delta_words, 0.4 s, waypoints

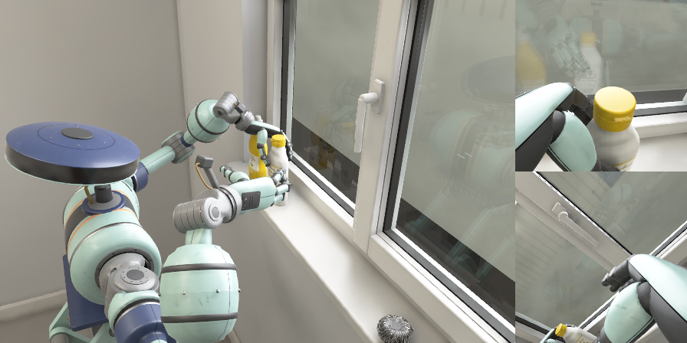R -8 452 828, -9 16 98, 99 13 7, 96, tips 15 -12 123, 21 106 124, 4 106 125, -13 107 122. L 60 630 1234, 29 80 -52, -87 0 -49, 57, tips 15 -11 124, 21 -82 125, 5 -82 125, -12 -82 121. Camera 1849, 0 48 88, 100 0 0

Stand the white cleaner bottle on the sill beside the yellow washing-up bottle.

R right 0 tipaway 0 L left 3 up 37 away 5 open 15t500506500i500492500m499493500r500492500
